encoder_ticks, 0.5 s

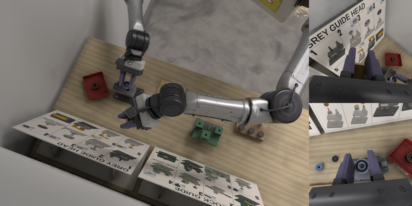R joints 42 35 -53 101 -152 51 31, 621 -135 125, 73 35 -58, 44 -90 0, 29. L joints 80 19 -71 73 -126 49 27, 750 25 321, 72 -42 -56, -51 -86 0, 22. Torso joints 486. Camera 859 267 1237, -22 -23 -95, -71 71 0
2520,2446,1446,3202,316,2632,2402,29,2958,2263,1235,2875,611,2608,2356,22,486

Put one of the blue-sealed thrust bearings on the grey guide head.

2496,2437,1443,3174,295,2596,2397,0,2958,2263,1235,2875,611,2608,2356,0,486
